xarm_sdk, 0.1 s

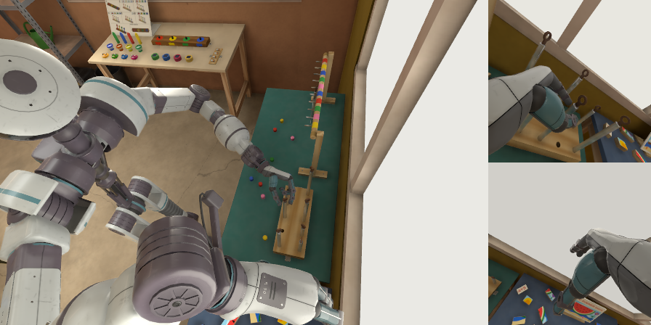R 710 -264 745, 0 0 -100, 100 0 0, 119, tips 21 -14 152, 30 130 154, 6 130 155. L 638 152 204, 31 -89 -34, -95 -33 0, 13, tips 21 -35 153, 23 -82 155, 9 -54 93. Base. Camera 717 -313 1253, -24 50 -83, 96 26 -13
right.set_servo_cartesian([709.9, -263.8, 744.9, 179.8, 0.0, 90.1])
right.set_gripper_position(850)
right.move_thumb(21.3, -13.6, 151.9)
right.move_index(30.0, 129.6, 153.6)
right.move_middle(5.7, 130.3, 154.5)
left.set_servo_cartesian([637.5, 151.6, 203.9, -179.7, -69.9, -71.2])
left.set_gripper_position(93)
left.move_thumb(21.4, -34.6, 153.1)
left.move_index(23.0, -81.9, 155.0)
left.move_middle(8.8, -54.0, 92.7)
base.move(0.0, 0.0, 0.0)

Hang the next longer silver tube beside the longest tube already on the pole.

right.set_servo_cartesian([710.0, -264.0, 744.8, 179.8, 0.0, 90.1])
right.move_thumb(21.2, -13.5, 151.9)
left.set_servo_cartesian([638.2, 149.4, 202.9, -179.6, -69.9, -71.3])
left.set_gripper_position(49)
left.move_thumb(21.4, -38.6, 153.1)
left.move_index(24.0, -75.9, 155.0)
left.move_middle(8.9, -54.3, 92.4)
base.move(0.0, 0.1, 0.0)
